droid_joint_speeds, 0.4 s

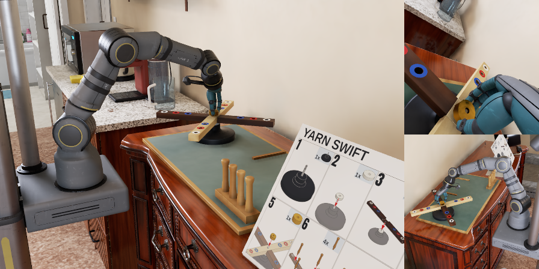R joints 23 25 34 90 16 41 -53, 550 118 110, 0 1 -100, 67 75 0, 24, tips 11 20 104, 18 57 105, 3 55 105. Torso joints 592. Base. Camera -118 -1275 565, 38 86 -33, 91 -41 -2

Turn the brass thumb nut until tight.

[-0.35, -0.25, -0.34, 0.25, -0.25, -0.35, 0.92, 0.89, 0.002, 0.007, -0.007, 0.001, -0.005, -0.005, 0.000, -0.003, -0.003, 0.000, 0.000, 0.000, 0.000]
